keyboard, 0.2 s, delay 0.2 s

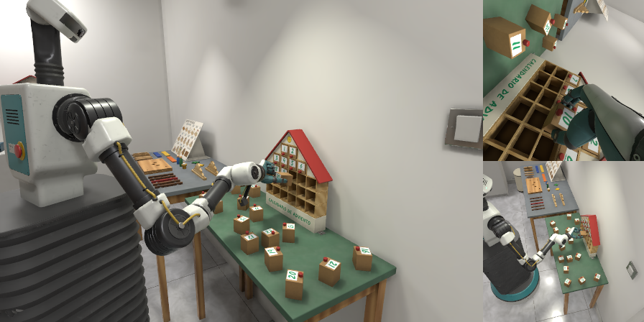R 145 321 990, 90 28 33, -34 0 94, 40, tips 15 19 124, 24 74 125, 6 74 125, -10 43 56, -22 41 51. Base. Camera 506, 0 24 97, 100 2 0

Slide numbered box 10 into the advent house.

> x15
